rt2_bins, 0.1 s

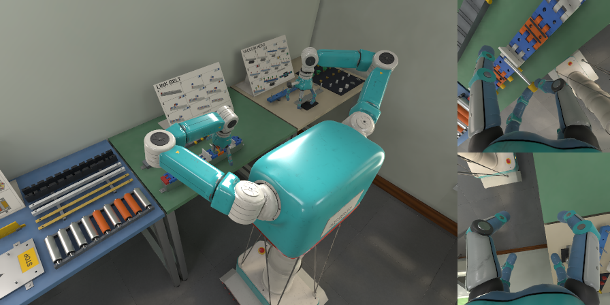R 373 -362 249, -1 -2 -100, 58 -81 1, 96, tips 0 -55 123, 55 0 123, 0 54 123, -55 0 123. L 414 97 144, 23 1 -97, 5 -100 0, 7, tips 0 11 123, 79 0 121, 0 -10 123, -85 0 117. Base. Camera -261 594 951, 55 -45 -70, -62 -79 2

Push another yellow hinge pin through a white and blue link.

0 128 128 128 128 128 128 60 128 128 128 128 128 128 128 128 128 128 128 128 123 127 113 128 128 128 255 128 128 128 128 128 128 128 128 128 128 128 128 128 128 128
